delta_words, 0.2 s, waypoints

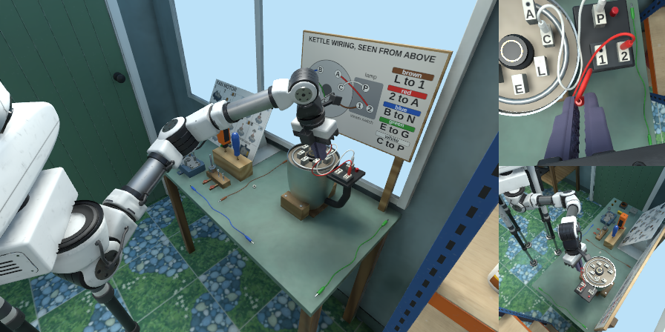R 179 442 630, 29 95 13, 69 -12 -71, 7. Base. Camera 726, -3 60 80, 100 5 0

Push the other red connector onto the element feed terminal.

R right 17 up 47 away 26 tipaway 4 ccw 1 tipright 1 close 7
